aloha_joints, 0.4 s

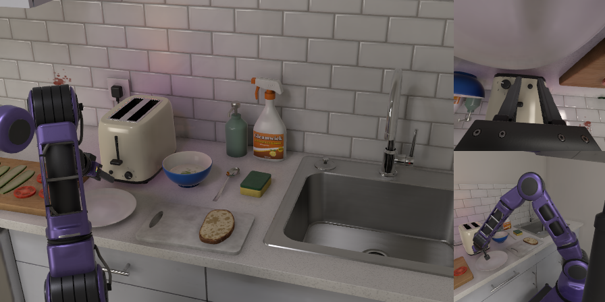R joints -31 24 5 113 -89 27 113, 565 256 953, 74 0 -67, 1 100 0, 32. Torso joints 54. Camera -737 -588 1792, 84 30 -45, 32 -95 -3
[-0.544, 0.423, 0.084, 1.968, -1.551, 0.474, 1.978, 0.40, 0.054]

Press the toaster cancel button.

[-0.546, 0.442, 0.081, 1.950, -1.566, 0.476, 1.993, 0.40, 0.054]
